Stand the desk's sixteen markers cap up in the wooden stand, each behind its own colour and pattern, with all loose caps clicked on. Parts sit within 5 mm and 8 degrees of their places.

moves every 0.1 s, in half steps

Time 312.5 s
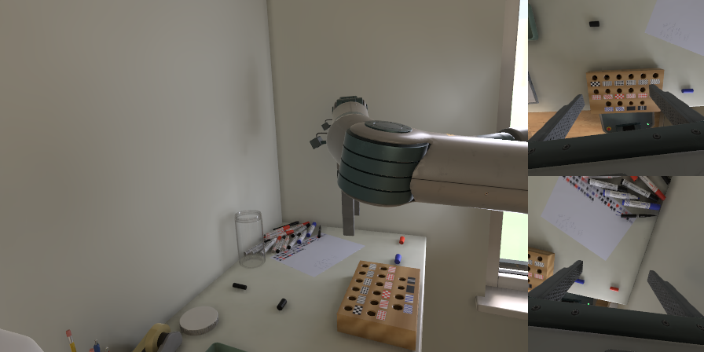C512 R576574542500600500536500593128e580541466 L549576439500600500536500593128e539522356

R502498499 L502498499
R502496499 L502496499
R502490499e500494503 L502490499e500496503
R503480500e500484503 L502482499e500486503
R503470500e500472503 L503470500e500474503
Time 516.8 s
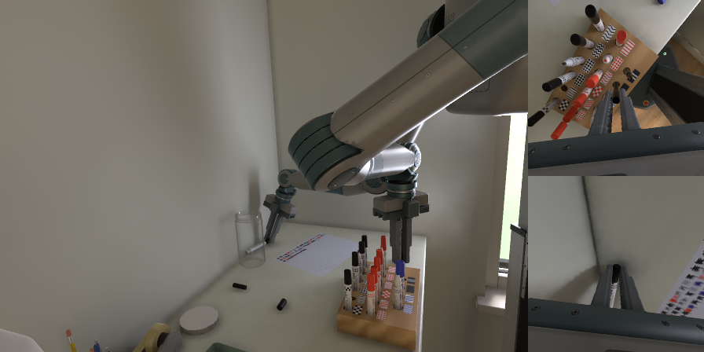C512 R496632552464593504572531437014e588562499 L580604439500600499596500529013e525521378

R575496507
R579498508
R568500506
R549502503
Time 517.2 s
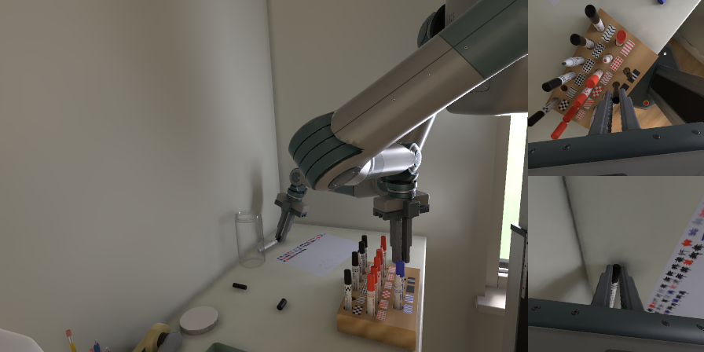C512 R507632553463593504571531437014e598565497 L580604439500600499596500529013e525521378

hold
R513500501
hold
hold
R502498499500500500511
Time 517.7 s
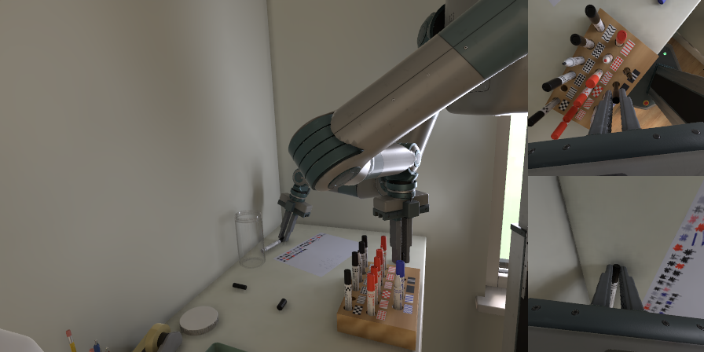C512 R510632554464593504572531437014e600566497 L580604439500600499596500529013e525521377

hold
hold
hold
R503498497
R505488496
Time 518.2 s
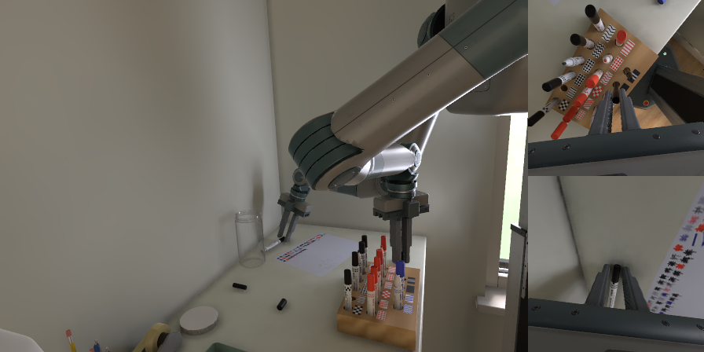C512 R510632554464593504571531437025e600566497 L580604439500600499596500529013e525521377

R504476490500500496500
R488462472498500486500
R472452453495502472500
R458454446492504466500
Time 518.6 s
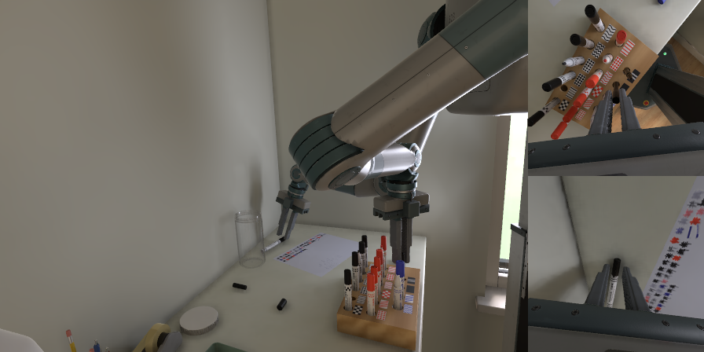C512 R508628551469595503573526437025e597565496 L580604439500600499596500529013e525521377

R458462448492504466500
R470474465494502476500
R484484478
hold
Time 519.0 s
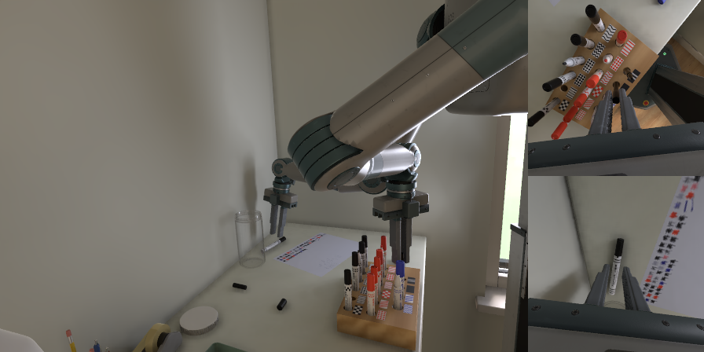C512 R503623544483599500575513435025e585561497 L580604439501600499596500529013e525521377

L504502498
R501496497
hold
hold
hold
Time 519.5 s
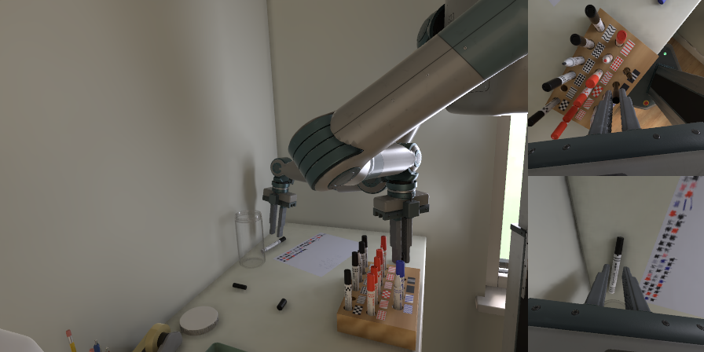C512 R503623544484599500575512435025e584560497 L580604439500600499596500529013e525521378

R499506498
R497518499
R495530498502502499500
R495536498e495496509
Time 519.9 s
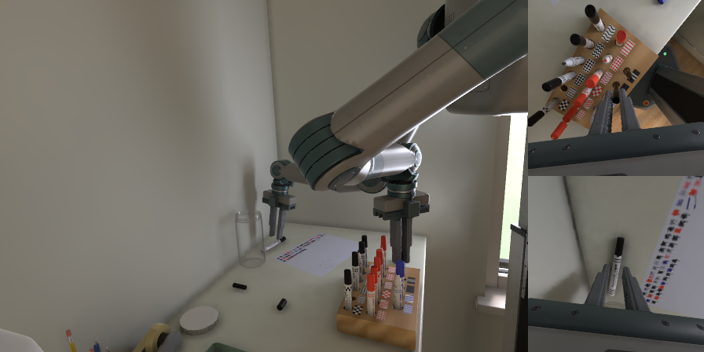C512 R502625544484599500575512435025e584560497 L580604439500600499596500529013e525521378

R494536496
R497534497
R497528499
R497520499
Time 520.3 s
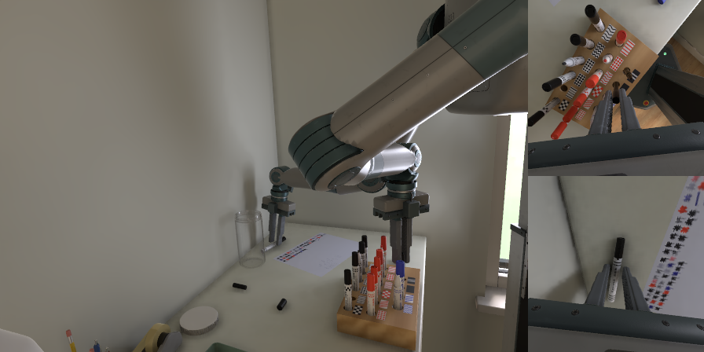C512 R501632544485599500575512434025e584560498 L580604439500600499596500529013e525521378

R497512499
hold
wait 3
L501498497
hold
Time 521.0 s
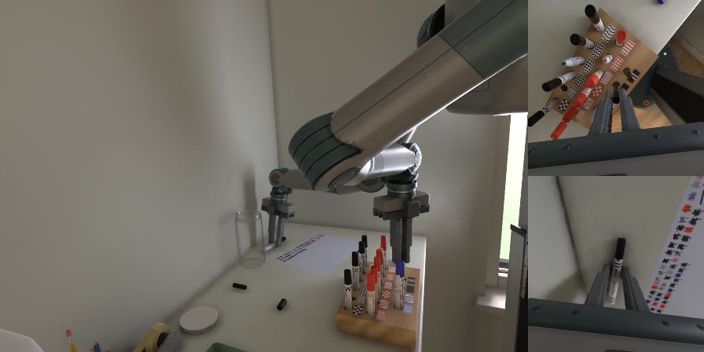C512 R501633544484599500575512434025e583560498 L580604439500600499596500529013e525521378

hold
hold
R503498497500500500484 L502498499500500500519
hold
hold
